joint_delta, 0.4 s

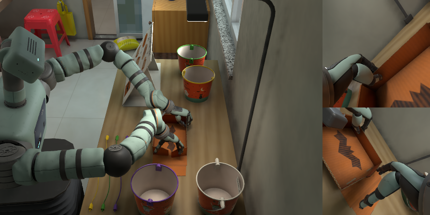R joints 101 28 -88 78 92 -77 93, 577 28 59, -19 -3 -98, 97 12 -19, 81, tips 13 -11 103, 17 90 104, 3 89 105. L joints 97 55 -108 87 39 -41 109, 680 200 38, 28 -2 -96, -96 7 -28, 0, tips 13 -34 103, 18 -41 105, 5 -43 104. Torso joints 188. Base. Camera 466 -904 1041, 7 78 -63, 100 -9 0

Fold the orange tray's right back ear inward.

R505410516371519497453500t500501500i500499500m500500500 L489492500488490506502500t504471484i497522487m499511494 T499 B500500500
